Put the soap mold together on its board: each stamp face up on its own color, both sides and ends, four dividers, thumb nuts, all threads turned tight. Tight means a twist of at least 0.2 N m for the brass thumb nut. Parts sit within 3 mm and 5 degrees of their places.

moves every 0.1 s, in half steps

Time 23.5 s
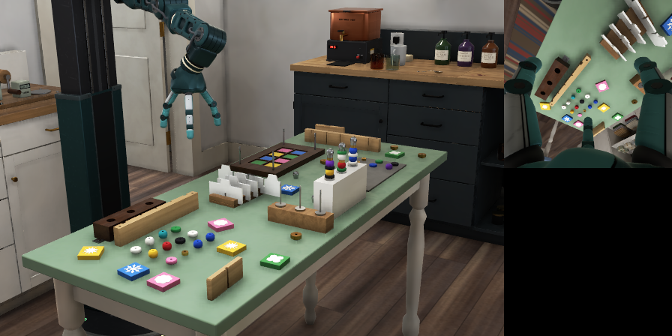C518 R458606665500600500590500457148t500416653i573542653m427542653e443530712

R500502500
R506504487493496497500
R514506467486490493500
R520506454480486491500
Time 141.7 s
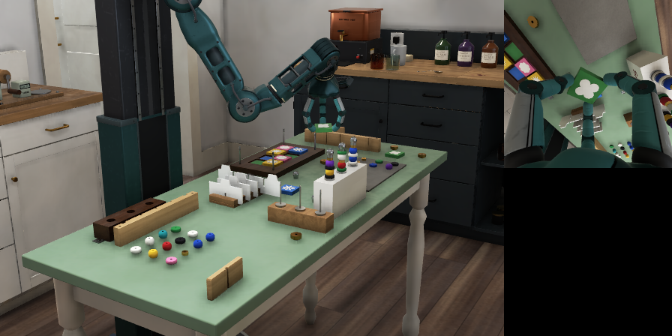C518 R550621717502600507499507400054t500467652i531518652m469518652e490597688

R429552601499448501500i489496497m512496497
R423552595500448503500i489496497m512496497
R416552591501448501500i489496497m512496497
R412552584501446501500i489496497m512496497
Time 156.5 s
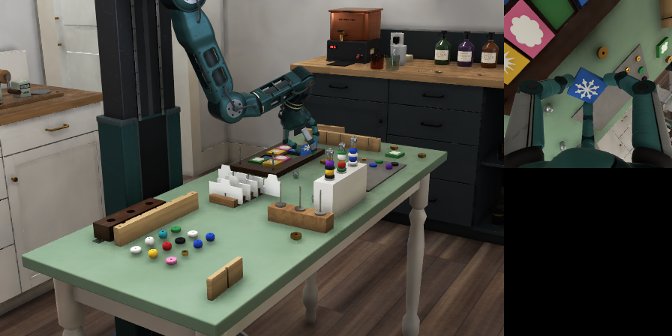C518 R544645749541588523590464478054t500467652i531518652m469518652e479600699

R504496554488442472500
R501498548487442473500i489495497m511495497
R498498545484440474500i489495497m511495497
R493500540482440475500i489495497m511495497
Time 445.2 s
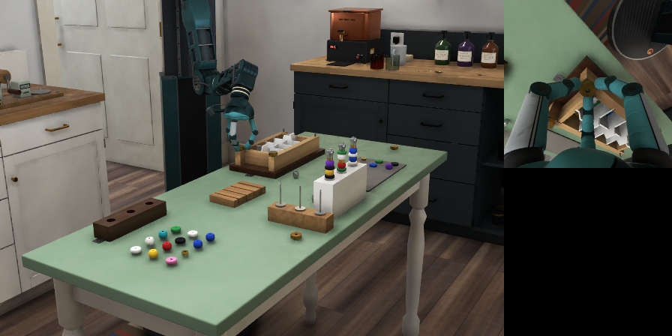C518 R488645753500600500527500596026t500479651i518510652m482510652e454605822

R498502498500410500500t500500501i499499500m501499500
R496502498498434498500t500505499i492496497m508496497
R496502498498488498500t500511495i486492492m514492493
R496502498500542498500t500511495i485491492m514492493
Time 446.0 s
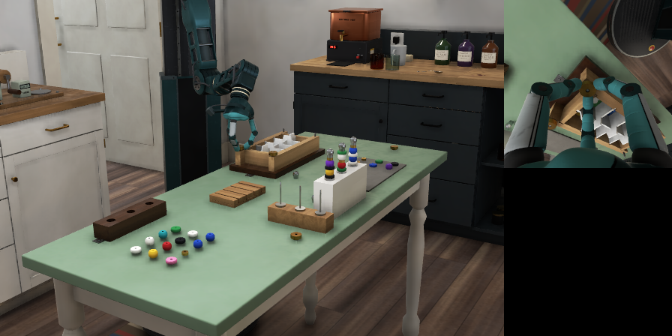C518 R488645753501600500540499592022t500480651i516509651m484509651e456604820

R498500498500592502500t500502499i497498499m503499499
R496502498500566502500t500499500i501500500m499500500
R496500498500512500500
R498502500502458500500
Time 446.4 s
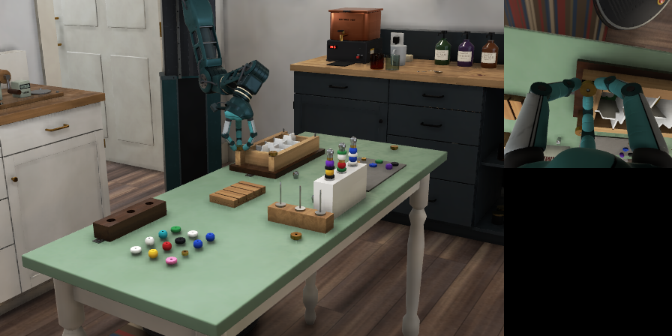C518 R488645753500600499581501558025t500479651i518510652m483510651e460602815

R496502502502422500500
R496502500500402500500
R496504500500394500500
R496502500500396500500t500500501i501501501m498501501
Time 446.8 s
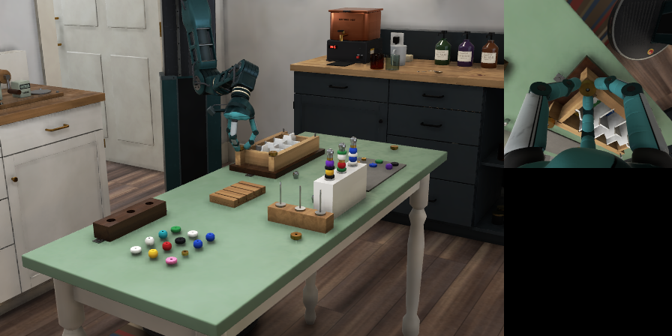C518 R488645753500600500527500596025t500479651i518510652m483510651e454605823

R496502498500410498500t500499501i499499500m500500501
R496502498500434498500t500505498i493496496m507496497
R496502498500488500500t500510496i485492493m514492493
R496502498500542500500t500512495i484491492m516491492
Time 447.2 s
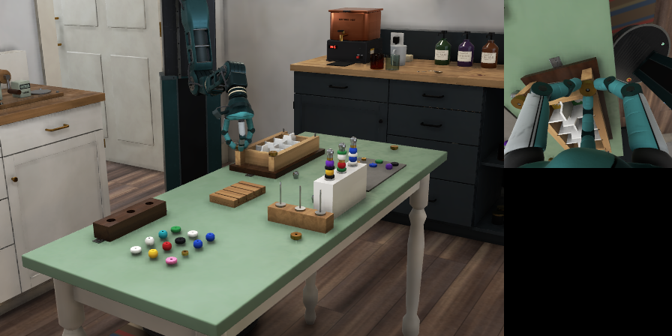C518 R488645753500600500484500599022t500480651i516509651m484509651e450606825

R496502498500578500500t500510496
R496502498500598500500
R496502498500606500500
R496502498500606500500t500507497i489494495m511494495
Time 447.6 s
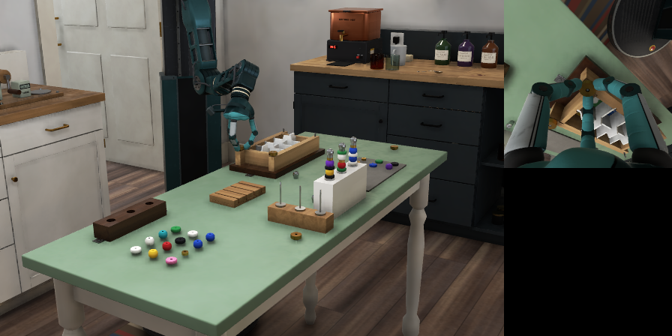C518 R488645753500600500549500587021t500481651i516509651m484509651e456604820

R496502498500590500500t500502499i496498498m504498498
R496502498500570502500t500499500i501500500m499500500
R496502500502540500500t500498500
Rm499500500
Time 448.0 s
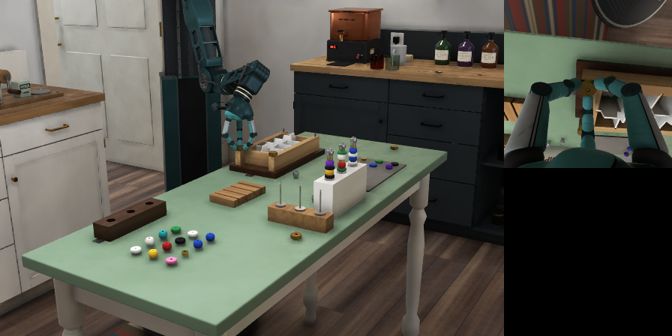C518 R488645753500600499587500550024t500479651i517510652m482510652e461602814

hold
hold
R498502498500472500500i500500499
R498502498500442500500m501499499
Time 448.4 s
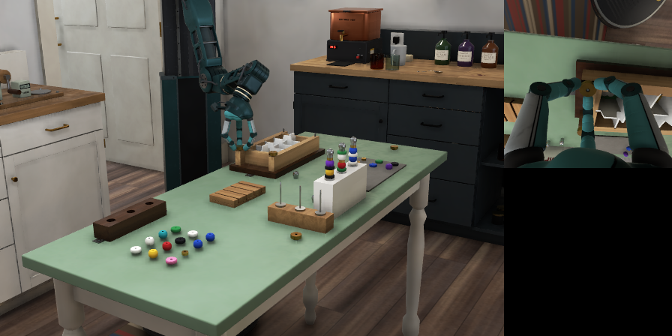C518 R488645753500600500585500552025t500479651i517510652m482511652e461602815

R496502500500416500500t500501500
R496502500500400500500
R496502500500394498500
R496502498500396498500t500497501i500500501m500500501
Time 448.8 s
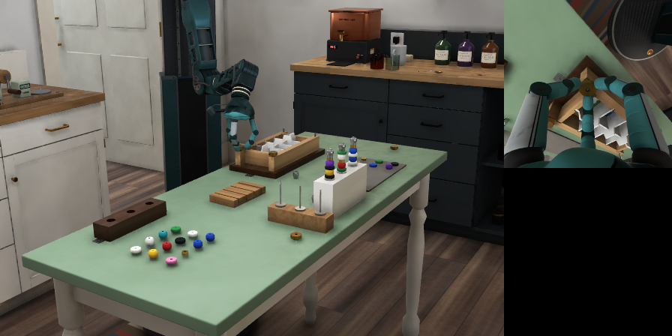C518 R488645753500600500526500597025t500479651i518510651m482510651e454605823

R496502498500412500500i499499502m498501501
R496502498500436500500t500498501i502501501
R496502498500488500500t500505499i496498498m505497498
R496504498500542500500t500510496i489494494m512493494
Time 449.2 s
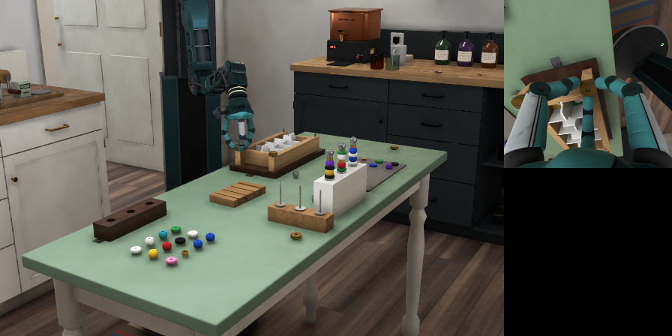C518 R488645753500600500484500599027t500477652i518510652m482511652e451606825

R498504500500580500500t500513495i485491492m516491492
R498502500500598500500
R498502498500606500500
R498502498500606500500t500507497i491495495m510494495
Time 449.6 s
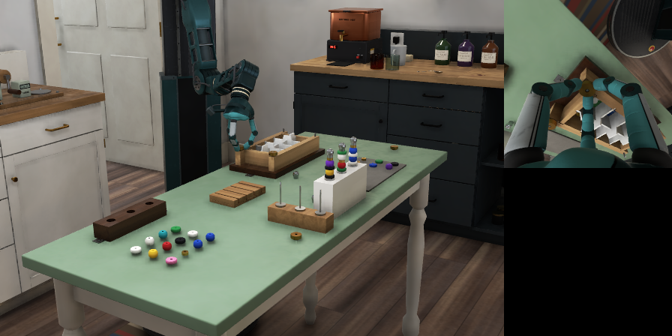C518 R488645753500600500549500587021t500481651i516509651m484509651e456604820

R498500498500590500500t500502499i497498499m503498499
R496500498500566500500t500499500i501500500m499500500
R496502498500512500500t500499500
R496502498500458500500
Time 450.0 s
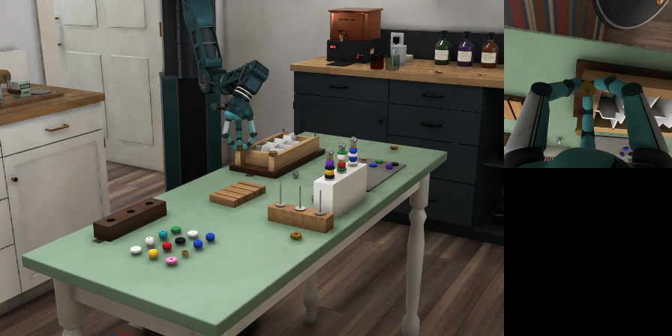C518 R488645753500600499582500558024t500479651i518510651m483510651e460602815

R498502500502420500500
R496502500502400500500
R496502500500394500500
R496502498500396498500t500498501i500500501m498501501
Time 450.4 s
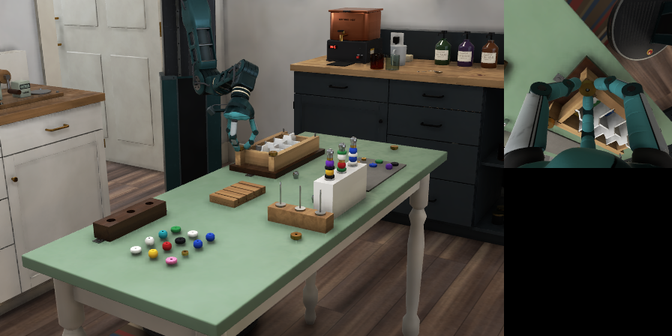C518 R488645753499600500526500596025t500479651i517510651m483510651e454605823

R498502498500410498500t500500501m501500500
R496502498498434498500t500505498i494496497m507496497
R496504498500488500500t500511495i487493493m513492493
R496504498500542500500t500511495i486492492m514492493
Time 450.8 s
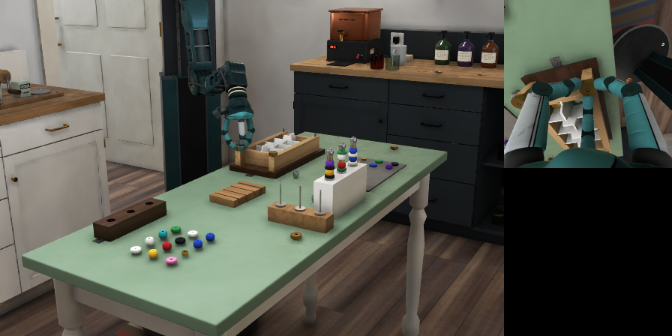C518 R488645753500600500483500599022t500480651i516509651m484509651e451606825

R496502500500580500500t500506498i492495496m509495496
R496502500500600500500
R496502498500606500500t500506497i491495496
R496502498500604500500t500506498i493496497m507496497
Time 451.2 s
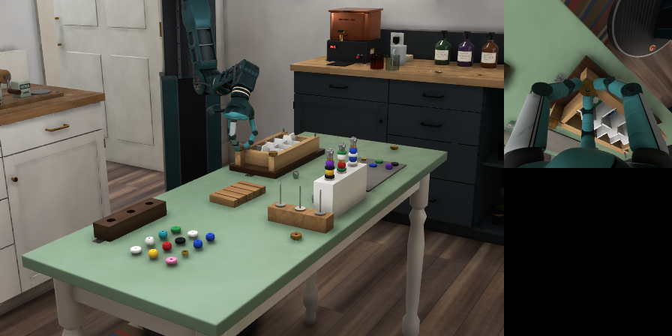C518 R488645753500600500550500587021t500480651i516509651m484509651e456604820

R496502500500590500500t500502499i497499499m503498499
R496502500500566500500t500499500i501500500m499500500
R496502500502512500500t500499500
R496502500502458500500t500499500
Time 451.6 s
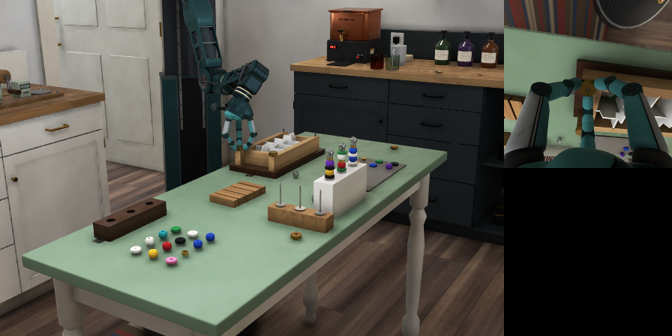C518 R488645753500600499582500558024t500479651i518510651m483510651e460602815

R496502500502420500500
R496502500500400500500
R498502500500392500500
R498502498500396498500t500501501i502501501m498501501
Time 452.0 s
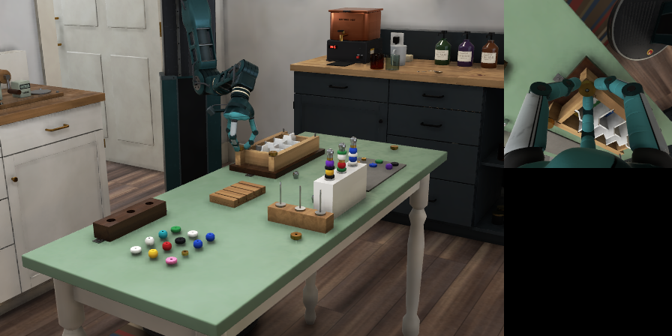C518 R488645753500600500536500593025t500478652i518510651m483510651e454605823

R496502498500410498500t500502500i498499500m502499500
R496502498498434498500t500507498i492495497m508495497
R496502498498488500500t500512494i485491492m516491492
R496502498500542500500i485491492
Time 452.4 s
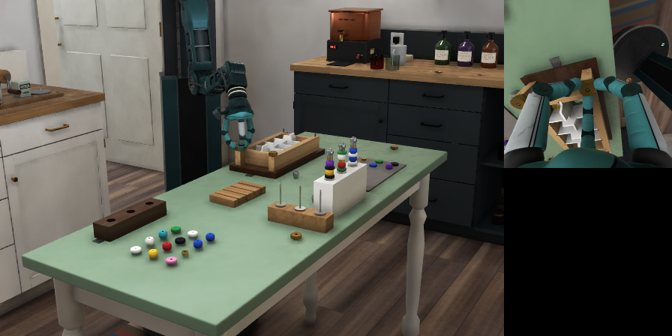C518 R488645753500600500483500599021t500480652i516509651m484509651e450606826

R498502498502580500500t500509496i489494494m511493494
R498500498500600500500t500507497i492495496m508495496
R496500498500606500500i491495496m509495495
R496500498500604500500t500506498i493496497m508495497
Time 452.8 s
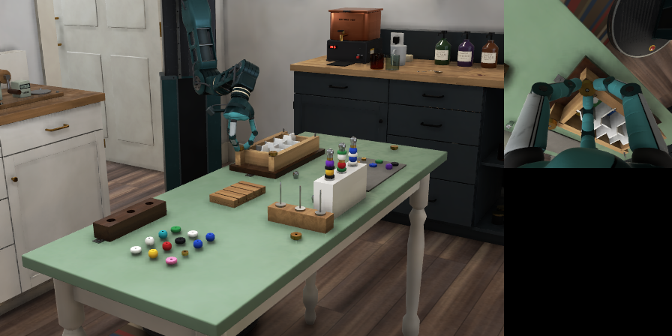C518 R488645753501600500549500587021t500480651i516509651m484509651e456604820

R496500498500590502500t500502499i497498499m503498499
R496500498500570502500t500499500i500500499m500500499
R496502498500540500500t500499500i501500500m499500500
Rt500499500
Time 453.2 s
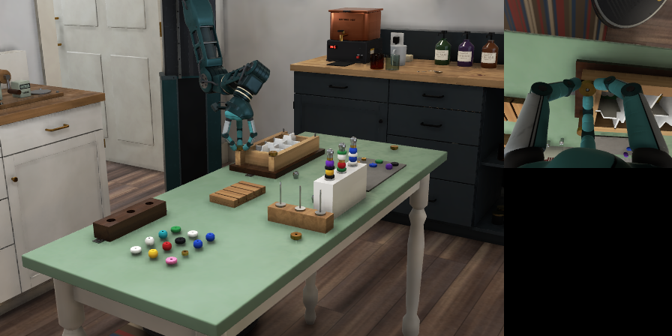C518 R488645753500600499586501551024t500479652i517510651m483510652e461602814

hold
Rm501500499
R496502498500496500500i500500499
R496502498500472500500t500501500
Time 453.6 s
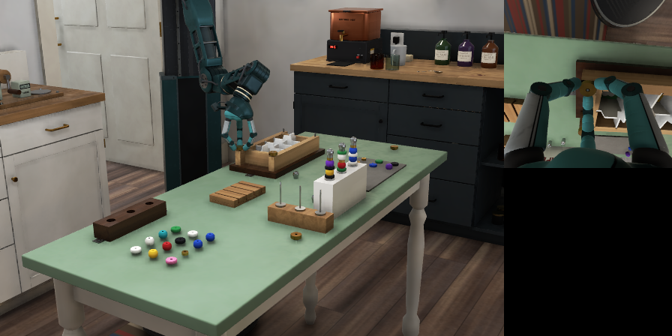C518 R488645753500600499586501551025t500479652i518510651m482510652e461602814

R498502500502444500500
R498502500502420498500i498499499m501499499
R496502500500402498500m501500500
R496502500500394498500
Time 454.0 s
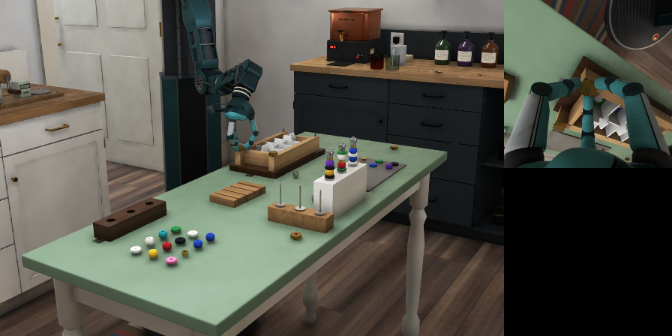C518 R488645753500600500545500589025t500479652i518510651m483510651e456604820

R496502500500396500500i501500501m499500501
R496502498500410500500t500505498i496497499m505497498
R496502498498434498500t500510496i489494495m511494495
R496504498500488498500t500512495i486492493m514492493
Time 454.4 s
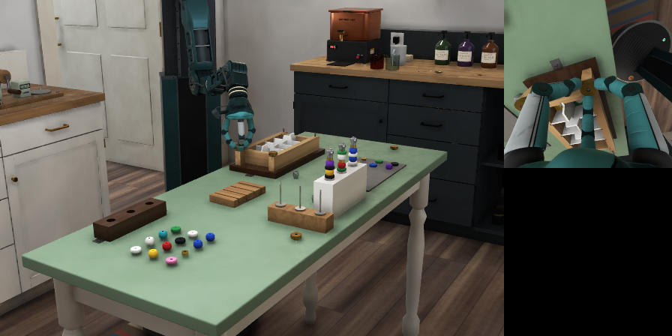C518 R488645753500600500486500599023t500480652i517510651m483510651e450606826

R496504500500542500500t500509496i489494494m511494494
R498502500500578500500t500506498i493496497m508495496
R498502500500598500500
R498502500502608500500t500507497i491495496m510495495
